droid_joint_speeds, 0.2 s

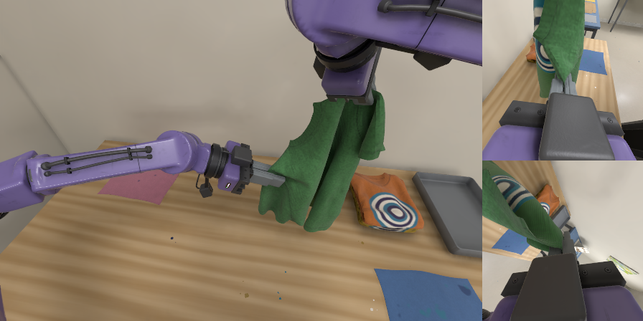R joints 143 22 74 93 -32 -139 42, 502 -140 499, 49 -51 -71, 73 -19 65, 7. L joints 98 53 84 118 -40 -29 -41, 466 -19 313, 15 -92 -37, -99 -11 -12, 6. Torso joints 741. Base. Head 8 44. Camera 132 11 681, 71 10 -69, 14 -99 0

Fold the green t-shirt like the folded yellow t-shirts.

[-0.06, 0.17, 0.14, 0.19, -0.07, 0.11, -0.12, 0.92, 0.48, 0.14, -0.19, 0.08, -0.11, -0.40, 0.39, 0.99, 0.000, 0.000, 0.000, 0.00, 0.00, 0.00]
